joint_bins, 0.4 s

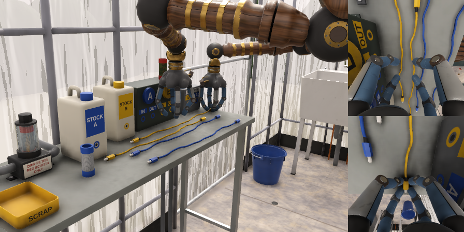R joints 53 80 -95 89 80 -84 80, 737 -359 19, 0 0 -100, 72 -69 0, 23, tips 0 -22 179, 22 0 179, 0 20 179, -21 0 179. L joints 18 98 -108 88 99 -72 112, 712 -12 76, 0 0 -100, -71 -71 0, 56, tips 0 38 179, 38 0 179, 0 -38 179, -38 0 179. Torso joints 303. Base. Camera -87 1067 462, 57 -77 -29, -80 -60 2

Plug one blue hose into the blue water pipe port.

128 128 128 128 128 128 128 0 128 142 122 109 128 118 128 113 119 142 128 119 128 128 128 128 128 128 128 73 128 128 128 128 128 128 128 128 128 128 128 128 128 128 128 128
